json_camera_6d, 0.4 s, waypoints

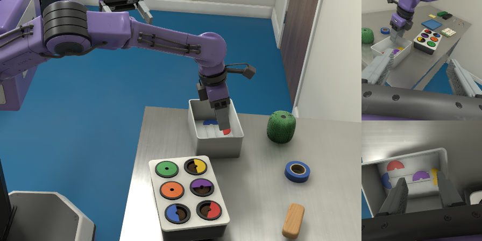R 107 -7 1282, 21 76 62, 12 61 -79, 52. L -133 -269 1346, 46 73 -50, -86 23 -45, 94. Camera 869, 5 -79 -61
{"right": {"position": [0.107, -0.007, 1.282], "rotation": [0.971, -0.236, -0.034, 0.120, 0.606, -0.786], "gripper": 0.052}, "left": {"position": [-0.133, -0.269, 1.346], "rotation": [0.220, -0.638, -0.738, -0.861, 0.229, -0.455], "gripper": 0.094}}

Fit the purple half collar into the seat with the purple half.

{"right": {"position": [0.105, 0.044, 1.312], "rotation": [0.971, -0.237, -0.035, 0.119, 0.606, -0.786], "gripper": 0.052}, "left": {"position": [-0.133, -0.269, 1.346], "rotation": [0.220, -0.638, -0.738, -0.861, 0.229, -0.455], "gripper": 0.094}}
